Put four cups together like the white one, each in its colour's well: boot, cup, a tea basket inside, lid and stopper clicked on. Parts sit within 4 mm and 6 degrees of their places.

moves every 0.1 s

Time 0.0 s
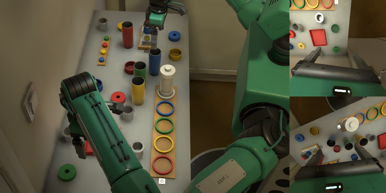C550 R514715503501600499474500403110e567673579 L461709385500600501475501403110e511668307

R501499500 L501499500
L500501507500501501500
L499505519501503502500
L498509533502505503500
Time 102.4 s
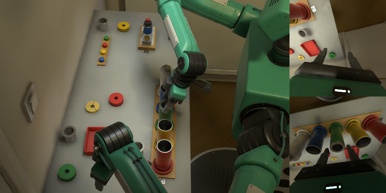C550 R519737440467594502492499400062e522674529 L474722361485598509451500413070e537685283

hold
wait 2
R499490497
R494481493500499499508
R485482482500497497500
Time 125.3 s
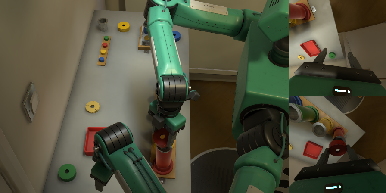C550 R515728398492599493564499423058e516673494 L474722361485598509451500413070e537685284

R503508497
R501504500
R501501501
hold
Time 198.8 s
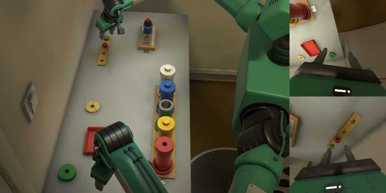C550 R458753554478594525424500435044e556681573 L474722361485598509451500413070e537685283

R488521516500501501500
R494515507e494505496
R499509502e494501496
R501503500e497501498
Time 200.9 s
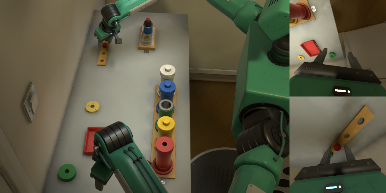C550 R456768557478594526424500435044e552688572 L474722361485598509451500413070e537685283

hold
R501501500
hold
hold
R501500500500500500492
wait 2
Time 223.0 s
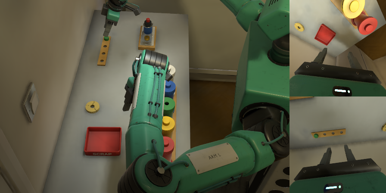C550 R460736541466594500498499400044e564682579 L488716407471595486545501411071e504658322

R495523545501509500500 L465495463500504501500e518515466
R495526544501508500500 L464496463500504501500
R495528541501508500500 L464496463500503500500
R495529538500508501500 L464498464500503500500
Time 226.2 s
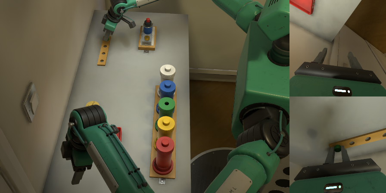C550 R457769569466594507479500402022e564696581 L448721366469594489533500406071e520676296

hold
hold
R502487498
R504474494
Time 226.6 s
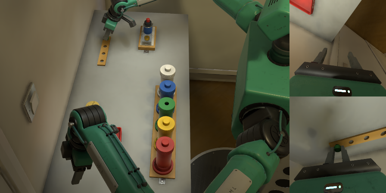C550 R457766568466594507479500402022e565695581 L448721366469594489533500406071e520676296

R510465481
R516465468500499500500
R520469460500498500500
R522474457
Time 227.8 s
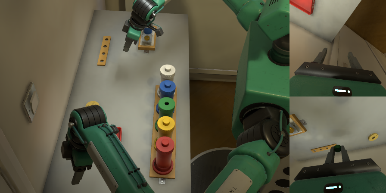C550 R484737513465594505484499401022e566680580 L448721366469594489533500406071e520675296

R524486453500498500500
R525487453e480486485
R525488452499498499500e477483480
R524487452e475485478
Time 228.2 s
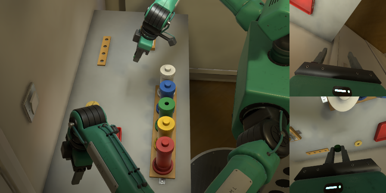C550 R495731492466594504487499401022e557673573 L448721366469594489533500406071e520675296

R524488452500498500500
R525489453
R525489452
R525490452499498500500
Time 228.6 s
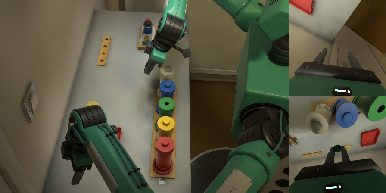C550 R505726470465594504488500401022e545667560 L448721366469594489533500406071e520675296

R524491452e474483462
R525493453500498500500
R525495452
R524499454
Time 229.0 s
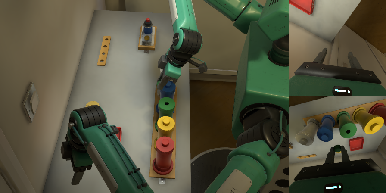C550 R516724449465594503490500400022e533659541 L448721366469594489533500406071e520675296

R519504463499499499500
R514509475499498500500
R508511488
R504509497500500500500
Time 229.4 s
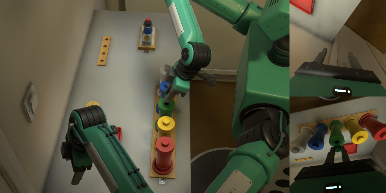C550 R521728439465594502492500400022e527659528 L448721366469594489533500406071e520675296

hold
hold
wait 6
R501500501
hold
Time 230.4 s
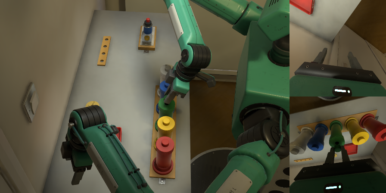C550 R521729439466594503492500400022e527660528 L448721366469594489533500406071e520675296

hold
hold
R501505501
R501510502
R501509502
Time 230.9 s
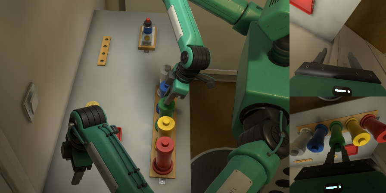C550 R521731440466594503492500400022e526661528 L448721366469594489533500406071e520675296

R501506501
R501504500
R501503500
R501504501
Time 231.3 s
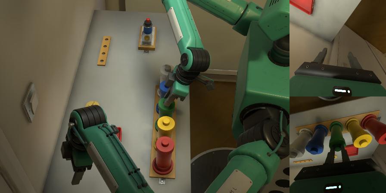C550 R521733440465594503492500400022e526662527 L448721366469594489533500406071e520675296

R501504501500499500500
hold
hold
R501496501
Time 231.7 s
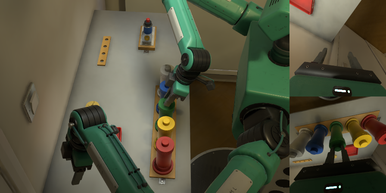C550 R521733440465594502493500400022e526662528 L448721366469594489533500406071e520675296

R501489501500500500500
R501488501
R502491501
hold
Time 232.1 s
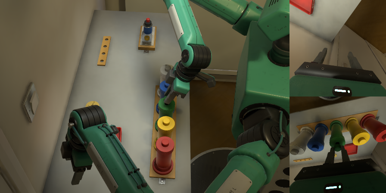C550 R521729440465594502493500400022e527660528 L448721366469594489533500406071e520675296

hold
hold
hold
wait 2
R500499501500500507500
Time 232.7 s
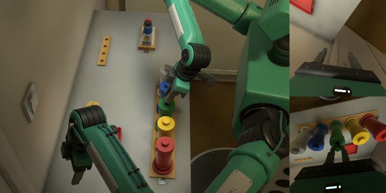C550 R521729440465594502492500400022e527660528 L448721366469594489533500406071e520675296

R498500501501501514500e501488490
R499504500501500511500
R501508500
R501509502
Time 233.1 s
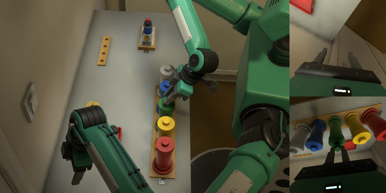C550 R520731440452588503492500400022e526657525 L448721366469594489533500406071e520675296

R501507502
R502506501
R501507501
R501507501
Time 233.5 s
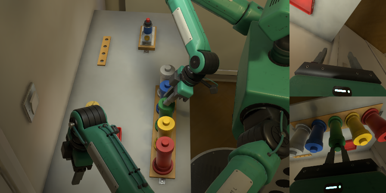C550 R520732440451587503493499400022e526658524 L449721366469594489533500406071e520675296

hold
hold
R501498501500500499500
R502490501
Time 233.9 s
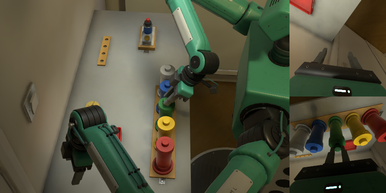C550 R520732440452587503493499400022e526658524 L448721366469594489533500406071e520676296

R503488500
R505491500500501499500
hold
hold
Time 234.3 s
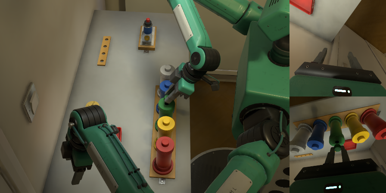C550 R521728440453588504492500400022e527656525 L448721366469594489533500406071e520675296

hold
hold
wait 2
R501504501500499499500
R501509501500499498500
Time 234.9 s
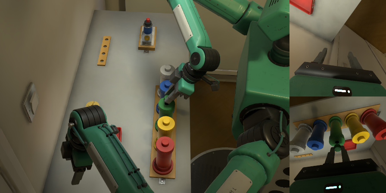C550 R521729440454589503492500400022e527656525 L448721366469594489533500406071e520675296

R501509501499500498500
R501506501
R502504501500500500500
R502504500
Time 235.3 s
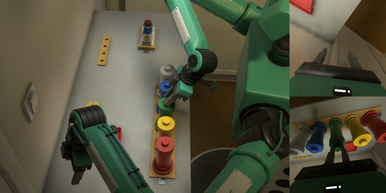C550 R521732440455589503492499400022e526659525 L448721366469594489533500406071e520675296

hold
hold
hold
R501495501
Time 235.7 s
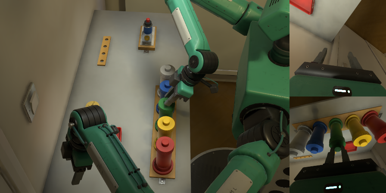C550 R521732440454589503492500400022e526659525 L448721366469594489533500406071e520675296

R501488501500500500500
R502487501
R503491500500500500500
hold
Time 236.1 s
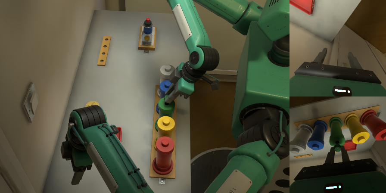C550 R521728440455589503492500400022e527656525 L448721366469594489533500406071e520675296

hold
hold
hold
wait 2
R501505501499500499500
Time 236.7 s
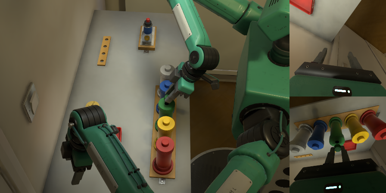C550 R521728440455589503492500400022e527656525 L448721366469594489533500406071e520675296

R501510501499500498500
R501509501
R502506500
R502505500
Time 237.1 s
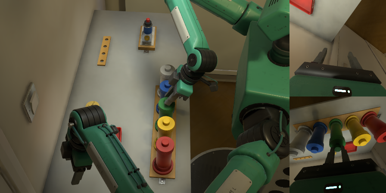C550 R521732440457590502492499400022e526659526 L448721366469594489533500406071e520675296

R501503501
R501501501
hold
hold
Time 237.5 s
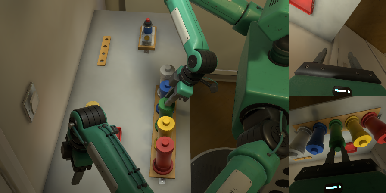C550 R521732440457590502492499400022e526660526 L448721366469594489533500406071e520675296

R500504501
R500508501
R500510501
R500512501e498504497
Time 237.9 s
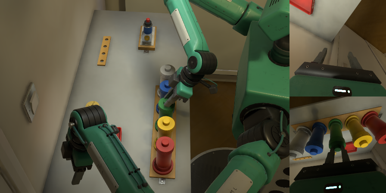C550 R521733440455589502492499400022e525660525 L448721366469594489533500406071e520675296

Re498504499
R501509501
R502502501
R503494501
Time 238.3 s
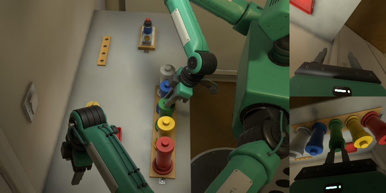C550 R521734440456590502492499400022e526659525 L448722366469594489533500406071e520675296

R503487501
R503482501
R502486501
R501492500
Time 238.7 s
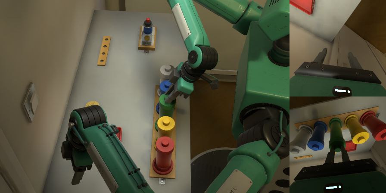C550 R521728440457590502492499400022e527657526 L448721366469594489533500406071e520675296

R501497500
hold
hold
hold
R502507501
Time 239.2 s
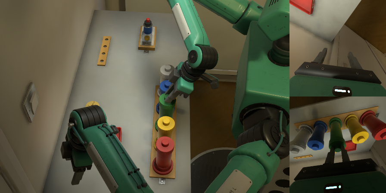C550 R521728440457590502492499400022e527656526 L448721366469594489533500406071e520675296

R502515501
R501514501
R501509501
hold
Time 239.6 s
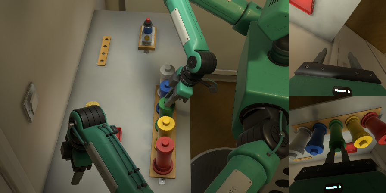C550 R521733440457590502492499400022e526660525 L448721366469594489533500406071e520675296

R502500501
hold
hold
R501501501500500499513
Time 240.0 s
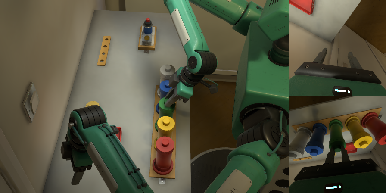C550 R521734440456590502492499400022e526660525 L448721366469594489533500406071e520675296

hold
hold
hold
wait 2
R502487501500500500535
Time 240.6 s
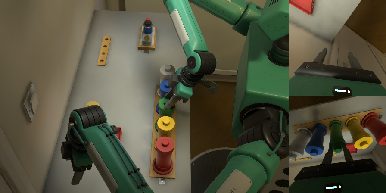C550 R521734440457590502492499400035e525660525 L448721366469594489533500406071e520675296

R501474501
R499464500
R497459500
R495461501
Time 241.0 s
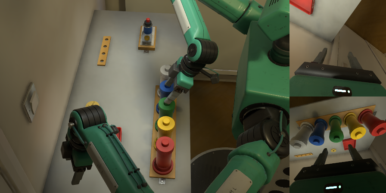C550 R520720440457590502492499400070e530653528 L448721366469594489533500406071e520675296

R494469502
R495480501e507491503
R497489501
R499494501
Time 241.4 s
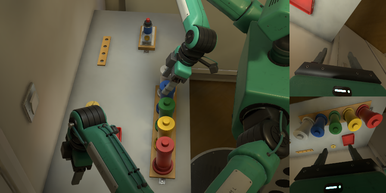C550 R518711440457590502492499400070e533649530 L448721366469594489533500406071e520675296

hold
hold
hold
hold
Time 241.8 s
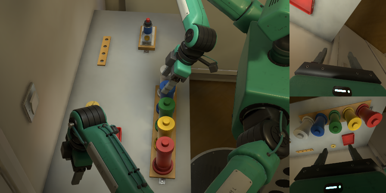C550 R517710440457590502492499400070e533649530 L448721366469594489533500406071e520675296

hold
hold
hold
hold
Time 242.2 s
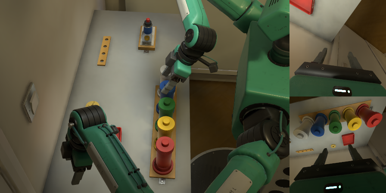C550 R517710440457590502492499400070e533649530 L448721366469594489533500406071e520675296

done
